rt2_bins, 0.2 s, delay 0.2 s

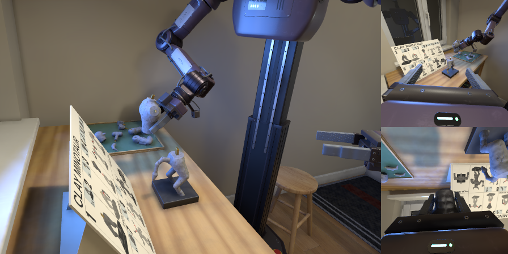R 464 -186 172, 71 -28 -65, 37 93 0, 50. L 438 308 277, 29 -95 -11, -95 -27 -12, 110. Base. Camera 1006 368 474, -76 -55 -36, -61 79 8

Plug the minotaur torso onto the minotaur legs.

0 135 163 136 130 129 127 161 128 128 128 128 128 128 0 128 128 128
